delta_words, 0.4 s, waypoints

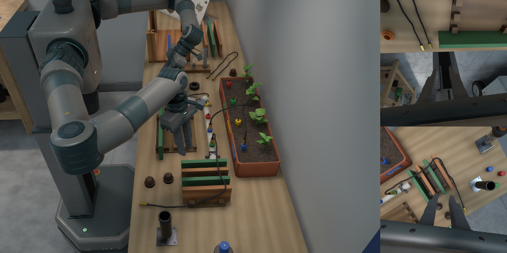R -16 805 760, 13 99 -10, -60 0 -80, 28. L -139 865 1231, -59 80 -13, 22 0 -98, 28. Base. Camera 1055, 0 68 73, 100 0 0

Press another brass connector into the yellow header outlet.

R left 36 down 28 near 145 tipaway 15 cw 3 tipleft 19 L left 54 down 132 away 40 tipnear 3 ccw 4 tipleft 13 B500500500
